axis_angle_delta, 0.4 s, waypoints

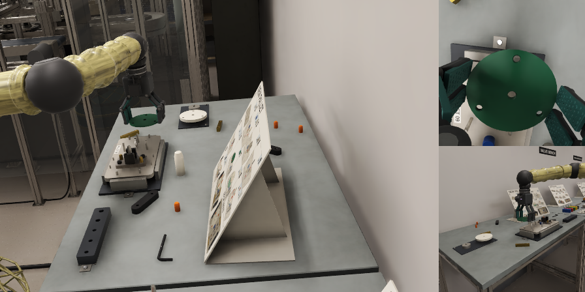R 710 -243 110, 2 1 -100, 78 -62 1, 96. Base. Camera 227 -1653 672, 42 80 -42, 86 -50 -8

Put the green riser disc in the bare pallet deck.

position: -5.5 -4.4 -1.6; rotation: -0.17 0.98 0.04 0.7; gripper: 8.6
base: 0.0 0.0 0.0
